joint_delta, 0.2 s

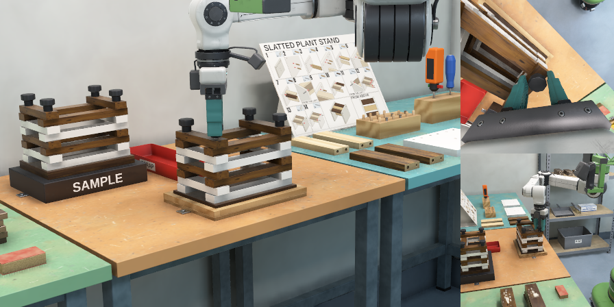R joints 41 95 -92 113 -86 86 -165, 710 109 976, 0 0 -100, -84 55 0, 38. Torso joints 387. Base. Camera -577 856 1280, 83 -50 -23, -52 -85 -3

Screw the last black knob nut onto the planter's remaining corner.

R500501501499501500499462 B500500500
